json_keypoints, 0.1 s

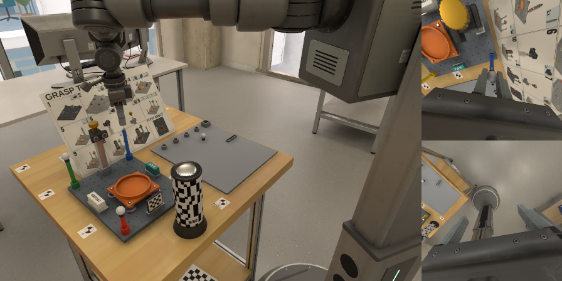R 330 -202 489, 0 0 -100, 0 -100 0, 110. L 448 604 174, 0 0 -100, 100 -2 0, 20. Base. Camera -428 604 601, 80 -28 -53, -34 -94 -1
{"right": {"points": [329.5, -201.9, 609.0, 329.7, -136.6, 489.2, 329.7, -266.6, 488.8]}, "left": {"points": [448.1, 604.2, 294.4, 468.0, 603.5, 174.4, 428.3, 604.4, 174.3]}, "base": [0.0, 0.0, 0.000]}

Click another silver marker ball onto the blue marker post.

{"right": {"points": [329.3, -201.8, 609.1, 329.8, -136.5, 489.2, 329.8, -266.5, 488.9]}, "left": {"points": [448.2, 604.0, 288.1, 458.4, 603.9, 168.1, 438.2, 604.3, 168.1]}, "base": [0.0, 0.1, 0.000]}
